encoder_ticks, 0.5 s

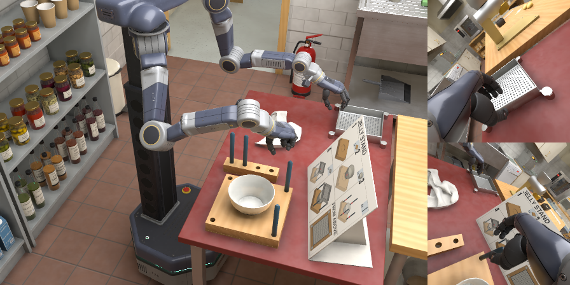R joints 49 49 -60 87 69 -75 -37, 540 -172 206, 7 9 -99, 56 82 11, 35, tips 15 22 124, 24 72 125, 6 72 125, -10 41 62, -22 40 55. L joints 42 19 -36 82 6 -45 7, 594 315 84, 26 5 -97, -95 -18 -26, 32, tips 15 -23 124, 21 -71 125, 5 -70 125, -12 -71 121, -28 -73 109. Torso joints 730. Base. Camera 916 -1296 1205, -37 67 -64, 88 48 0
2608,2600,1370,3037,2835,1198,1621,35,15,22,124,24,72,125,6,72,125,-10,41,62,-22,40,55,2527,2260,1636,2977,2113,1540,2125,32,15,-23,124,21,-71,125,5,-70,125,-12,-71,121,-28,-73,109,730,0,0,2048

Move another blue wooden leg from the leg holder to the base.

2802,2417,1246,3325,2723,1118,1695,36,15,21,124,24,72,125,6,73,125,-10,41,66,-21,39,58,2526,2261,1636,2973,2112,1543,2126,32,15,-24,124,21,-71,125,5,-70,125,-12,-70,121,-28,-72,109,731,0,0,2048
